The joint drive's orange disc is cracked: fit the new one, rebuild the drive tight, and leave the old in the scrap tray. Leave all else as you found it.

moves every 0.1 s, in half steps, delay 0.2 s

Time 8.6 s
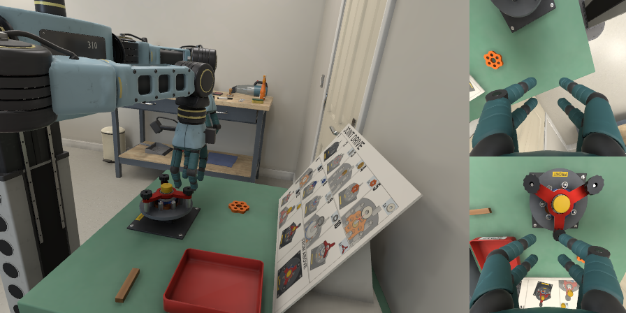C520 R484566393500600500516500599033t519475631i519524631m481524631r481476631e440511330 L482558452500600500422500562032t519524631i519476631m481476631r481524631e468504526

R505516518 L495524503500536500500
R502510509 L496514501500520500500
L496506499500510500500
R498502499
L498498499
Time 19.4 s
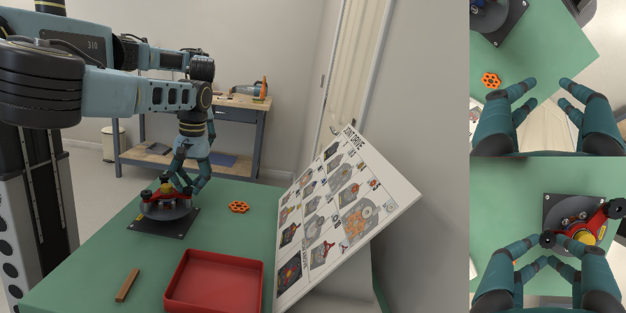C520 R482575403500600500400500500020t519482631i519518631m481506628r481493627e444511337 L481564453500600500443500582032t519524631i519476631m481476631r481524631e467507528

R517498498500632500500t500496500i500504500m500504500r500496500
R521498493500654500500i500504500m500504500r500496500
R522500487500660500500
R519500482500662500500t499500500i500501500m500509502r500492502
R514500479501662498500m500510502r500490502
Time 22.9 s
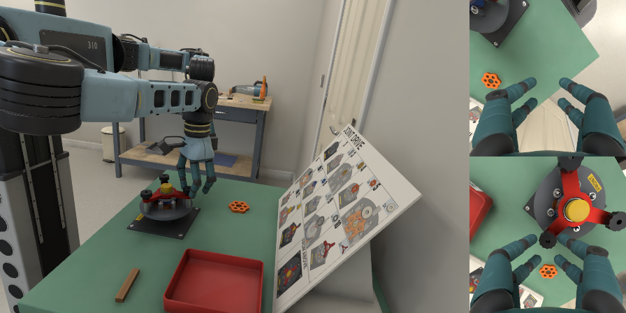C520 R486575400500600500454500589028t518478631i519522631m481518630r481481630e444513337 L481564453500600500443500582032t519524631i519476631m481476631r481524631e467506528

R497498505500468500500t500512495i500479491m500480492r500520492
R493498517500390500500t500519491i500470485m500472486r500528485
R490498522500354500500t500517493i500472487m500479489r500521489
R486498521500342500500t500516494i500474489m500487494r500513494
R480498520500340500500t500514495i500477490m500490496r500510496
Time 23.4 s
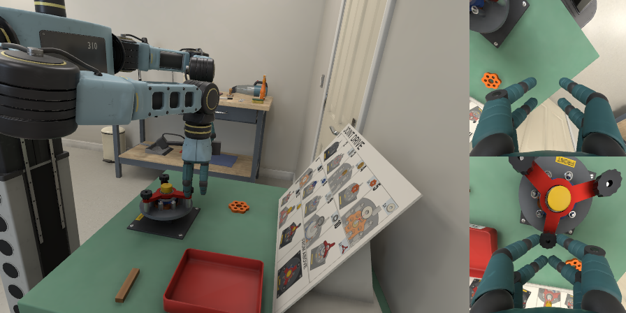C520 R487575399500600500485500599020t518483630i519518631m481506627r481494627e443514336 L481564453500600500443500582032t519524631i519476631m481476631r481524631e467507528

R475498514500338500500t500513496i500479492m500492497r500508497
R475498510500338500500t500511496i500482493m500494497r500506497
R472498505500338500500t500509497i500486495m500497499r500503499
R473498499500354500500t500506498i500491497m500499500r500501500
R486498498500436500500t500502500i500497499m500499500r500501500e499488496
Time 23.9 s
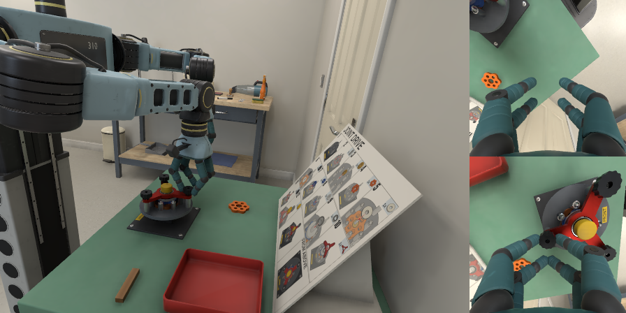C520 R484575402500600500405500533020t518482631i519518631m481506627r481494627e444512337 L481564453500600500443500582032t519524631i519476631m481476631r481524631e467507528

R502498501500530500500t500499500i500501500m500501500r500499500
R515498500500608500500t500498500i500503500m500503500r500497500
R521498497500646500500t500496500i500505500m500505500r500495500
R521500491500658500500m500504500r500496500
R521500485500662500500i500502500m500506501r500494501
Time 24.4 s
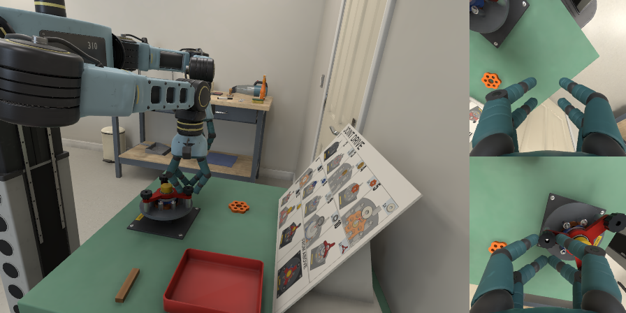C520 R482575403500600500400500501024t518479631i519520631m481508628r481492628e444511337 L481564453500600500443500582032t519524631i519476631m481476631r481524631e467507528

R516500479500662500500t500500499m500509502r500491502
R513498476501662498500t500505500i500495500m500506503r500494503
R507498475501662498500
R502500476501654498500i500495500
R499500481500614500500t500501499i500497499m500498499r500502499
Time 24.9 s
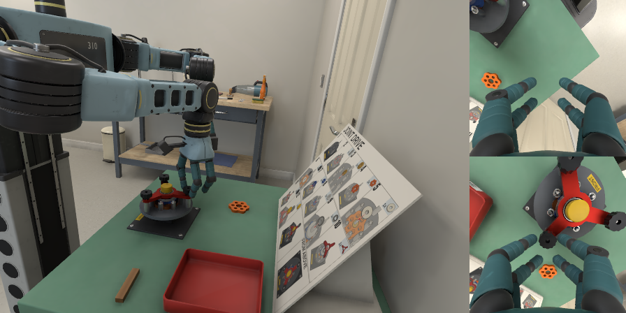C520 R486575400500600500464500593026t518479631i519521631m481517630r481483630e443513336 L481564453500600500443500582032t519524631i519476631m481476631r481524631e467507528

Rt500508496i500485494m500486494r500514494
R497500495500526500500t500516493i500474488m500475488r500525488
Rt500519492i500470485m500473486r500527486
Rt500517493m500482490r500518490
Rt500519492i500470484m500482490r500518490
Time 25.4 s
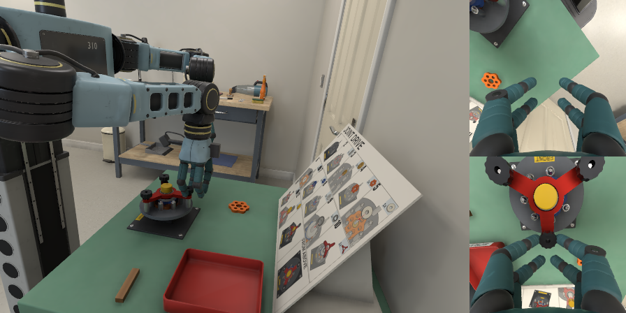C520 R487575397500600500523500597020t518482630i519518630m481507627r481493627e442515335 L481564453500600500443500582032t519524631i519476631m481476631r481524631e467507528

hold
R497498503500474500500
R499496510500428500500i500470485m500483490r500517490
R497496518500382500500t500517493i500472486m500485491r500516491
R492496523500354500500t500516494i500473487m500486492r500514492
R488498522500342500500t500515494i500474488m500487493r500513493
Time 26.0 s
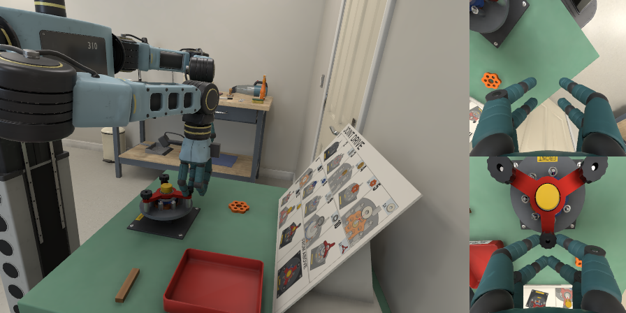C520 R487575398500600500513500599019t518483630i519518630m481505626r481495627e443514335 L481564453500600500443500582032t519524631i519476631m481476631r481524631e467507528

R482498520500338500500t500515495i500475489m500488494
R479498517500338500500t500514495i500476489r500512494e505486505
R474498512500338500500m500489494e502486501
R473498507500338500500t500514495i500478491m500490495r500511495e501486498
R471498500500338500500t500513496i500479492m500491496r500509496e498488493
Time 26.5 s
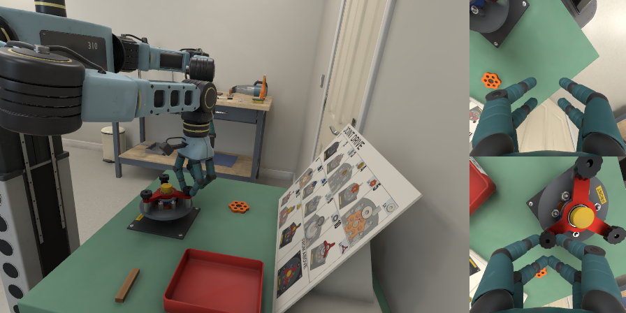C520 R485575402500600500421500561019t518482630i519518630m481505627r481494627e444513337 L481564453500600500443500582032t519524631i519476631m481476631r481524631e467506528

R480498499500390500500t500506498i500489496m500495498r500505498
R494498498500484500500t500500499i500500499m500499500r500500499
R510498501500576500500t500498500i500502500m500502500r500498500
R519498499500632500500t500497500i500504500m500504500r500496500
R521498493500654500500t500497500i500504500
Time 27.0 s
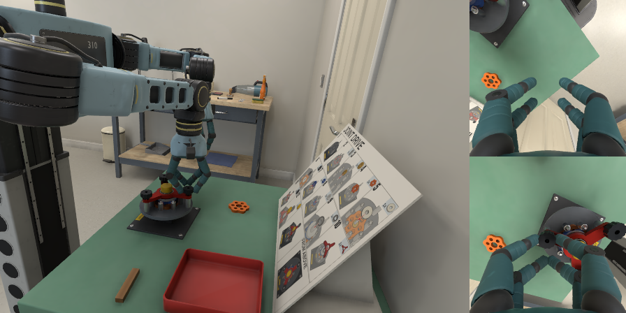C520 R481575403500600500402500479021t518481630i519518631m481506627r481494627e444511336 L481564453500600500443500582032t519524631i519476631m481476631r481524631e467506528

R520500487500660500500
R517500482500662500500t500500501i500501500m500508501r500492501
R514498479500662500500m500510502r500490502
R508498477500662500500t500503501i500496501m500506504r500494504
R504498476500662500500t500505500m500503503r500497503e491508487
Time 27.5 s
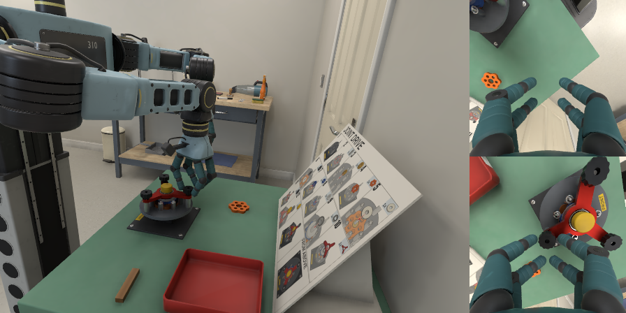C520 R485575401500600500428500569029t518477630i519522631m481511627r481489628e444513337 L481564453500600500443500582032t519524631i519476631m481476631r481524631e467506528

R500500484501608498500i500496500e494502490
R499500496501516498500t500504499i500496499m500497499r500503499
R497500512500426500500t500511496i500484494m500486494r500514494
R492498521500370500500t500517492i500473487m500476488r500524488
R488498522500346500500t500517492i500472486m500477488r500523488
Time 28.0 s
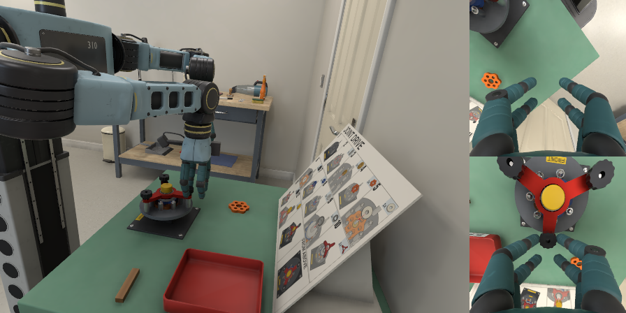C520 R487574398500600500506500600023t518481631i519520631m481517631r481483631e443514335 L481564453500600500443500582032t519524631i519476631m481476631r481524631e467506528

R482498520500340500500t500517493i500474488m500486493r500514493
R479498517500338500500t500515494i500476489m500489495r500511495
R475498514500338500500
R473498507500338500500i500476490
R470498502500338500500t500515495i500478491m500490496r500510496
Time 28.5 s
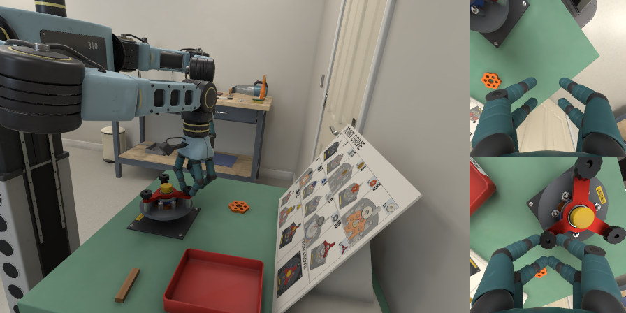C520 R485575402500600500421500562019t518483630i519518631m481505626r481494626e444512337 L481564453500600500443500582032t519524631i519476631m481476631r481524631e467506528

R477498500500390500500t500507498i500488496m500495498r500505498
R494498500500484500500t500501500i500500499m500500499r500500499
R508498500500574500500t500498500i500503500m500502500r500498500
R517498498500632500500t500497500i500505500m500504500r500496500e506500510
R521498493500654500500t500497499e504500507
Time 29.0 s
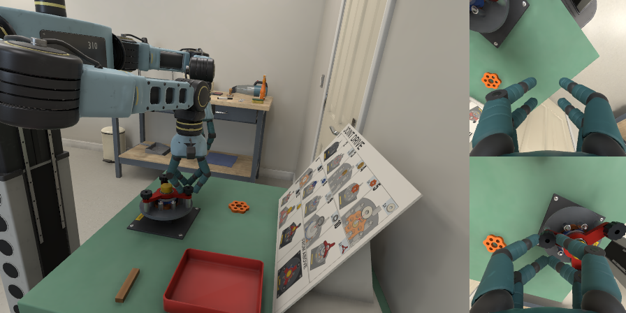C520 R481575403500600500402500479021t519481631i519518631m481506627r481494627e444511336 L481564453500600500443500582032t519524631i519476631m481476631r481524631e467506528

R520498487500662500500i500502500e501502502
R519500482500662500500i500499500e498510499
R514500479500662500500i500499500m500508502r500492502
R511500476500662500500t500503501i500496500m500507504r500493504
R505498474501662498500
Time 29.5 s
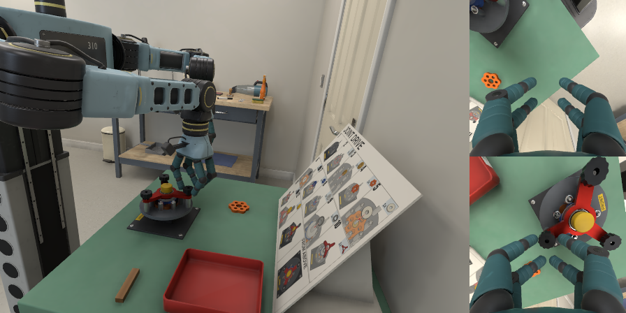C520 R485574401500600500428500569029t519478630i519522631m481510627r481490627e444512337 L481564453500600500443500582032t519524631i519476631m481476631r481524631e467507528

R500498477501636498500i500496500
R498498485500588500500t500499500i500499500
R498500493500544500500t500507498i500488496m500489496r500512496
Rt500515494i500476490m500477489r500523489
Rt500520491i500469484m500471484r500529484
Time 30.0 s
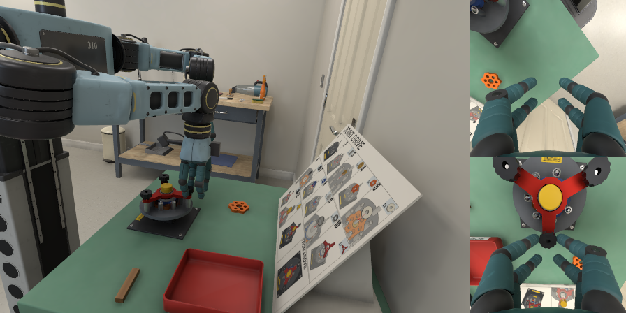C520 R487574397500600500518500598024t519480631i519520631m481517631r481483631e442514335 L481564453500600500443500582032t519524631i519476631m481476631r481524631e467506528

Rt500518492i500471486m500480488r500520488
Rt500518493i500472487m500484491r500516491
R498498499500490500500t500516494i500474488m500485493r500515493
R498498506500450500500m500486493r500514493
R498498514500402500500t500515494i500475489m500487493r500513493
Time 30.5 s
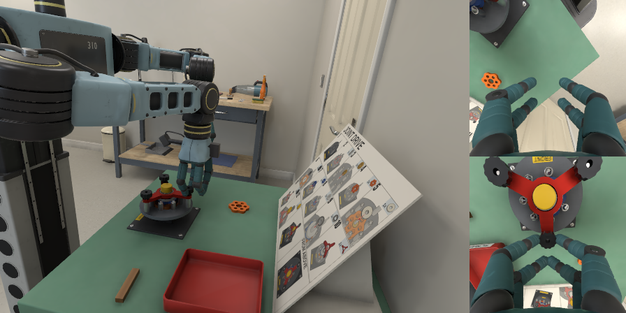C520 R487575397500600500524500597019t519483630i519518630m481505626r481495627e442514335 L481564453500600500443500582032t519524631i519476631m481476631r481524631e467506528

R495498519500366500500t500513495i500477490m500488494r500512494
R490498522500348500500t500512496i500479491m500490495r500510495
R484498521500342500500t500511496i500480492m500492496r500509496
R480498520500338500500t500511497i500481493r500508497
R477498515500338500500t500510497i500482494m500493497r500507497
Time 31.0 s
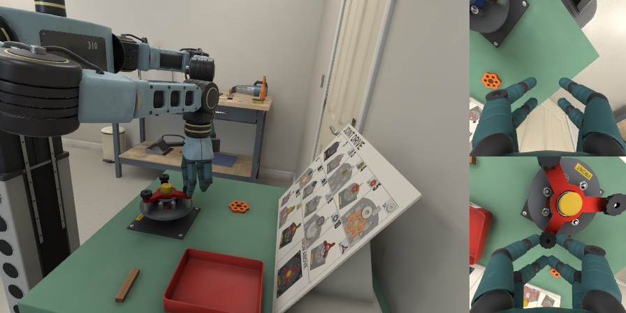C520 R486574400500600500455500589020t519482630i519518630m481505627r481494627e444513336 L481564453500600500443500582032t519524631i519476631m481476631r481524631e467506528

R475500510500338500500i500484494m500494497r500506497
R472500503500338500500t500509497i500486495m500496498r500504498e499488496
R473500499500354500500t500506498i500490497m500498499r500502499e496488491
R488500499500436500500t500502500i500497499m500499500r500501500e499488496
R502500501500530500500t500499500i500501500m500501500r500499500e501498502
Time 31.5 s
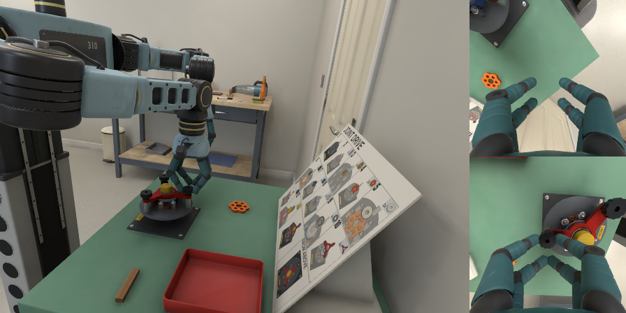C520 R482574403500600500400500501020t519482630i519518631m481506628r481494628e444512337 L481564453500600500443500582032t519524631i519476631m481476631r481524631e467506528

R515500500500608500500t500497500i500503500m500503500r500497500
R519500497500644500500t500496500i500505500m500504500r500495500
R521498491500658500500r500496500
R521498485501662498500i500502500m500506501r500494501
R515498481501662498500t500501500m500510502r500491502
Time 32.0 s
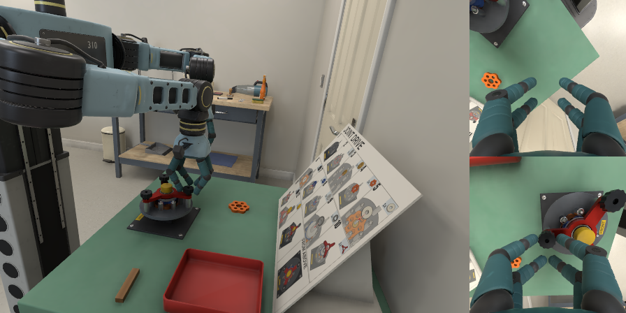C520 R484574403500600500405500532028t519478631i519521631m481509628r481490628e444511337 L481564453500600500443500582032t519524631i519476631m481476631r481524631e467506528

R513500476501662498500t500504500i500495500m500506503r500494503
R507500475500662500500r500497502
R502500476500646500500t500504500
R499498489500564500500t500501499i500497499m500498499r500503499
R497498503500468500500t500508496i500485494m500486494r500514494
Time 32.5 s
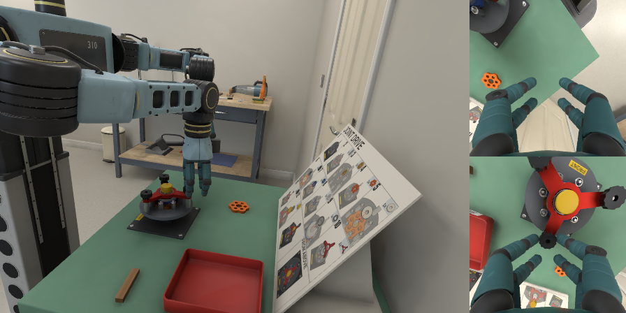C520 R487574399500600500485500599024t519480631i519520631m481517631r481483631e443513336 L481564453500600500443500582032t519524631i519476631m481476631r481524631e467506528

R495498517500392500500t500516493i500474488m500475488r500525488
R492498523500354500500t500518492i500470484m500474485r500526485
R486498521500342500500t500519493i500470485m500481490r500519490
R480498520500338500500e507482506
R477498515500338500500
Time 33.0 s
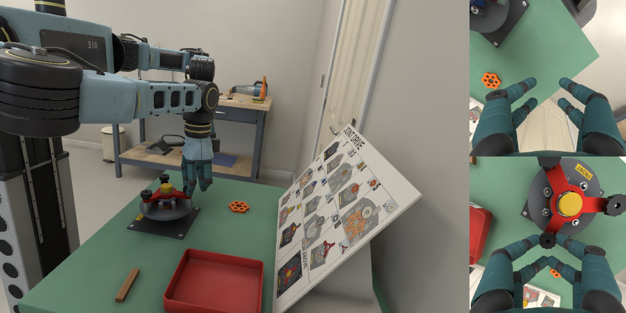C520 R486575400500600500455500589019t519482629i519518630m481505626r481495626e444514337 L481564453500600500443500582032t519524631i519476631m481476631r481524631e467506528

R475498510500338500500
R472498505500338500500t500518492i500472486m500484490r500516490
R473498499500354500500t500513495i500479491m500488493r500512493
R486498498500436500500t500505499i500493498m500496498r500504498
R502498501500532500500t500499500i500501500m500501500r500499500
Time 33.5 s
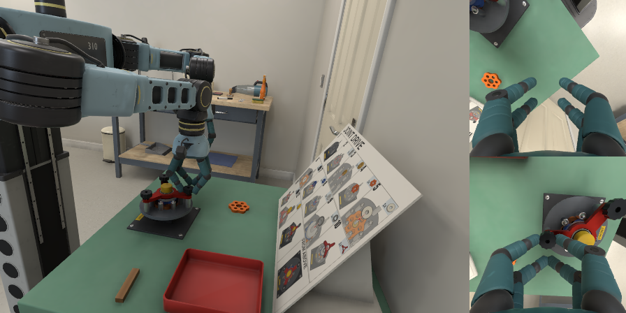C520 R482575403500600500400500500019t519482630i519517630m481505627r481495627e444511337 L481564453500600500443500582032t519524631i519476631m481476631r481524631e467507528

R515498500500610500500t500497500i500503500m500503500r500497500
R519498497500646500500t500497500i500504500m500504500r500496500
R521500491500658500500
R521500485502660501500i500501500
R515500481502662501500m500508502r500491502
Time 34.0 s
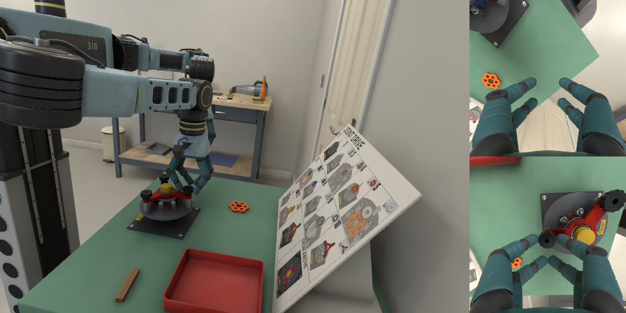C520 R483574403500600500405500532026t519479630i519521631m481509627r481491627e444511337 L481564453500600500443500582032t519524631i519476631m481476631r481524631e467507528

R513498476500662500500t500503501i500496501m500507504r500493504
R507498475500662500500r500494504
R502498476500654500500t500503501e491504487
R499500481500612500500t500501500i500496499m500499500r500501500
R497500489500566500500t500509497i500485494m500487495r500513495
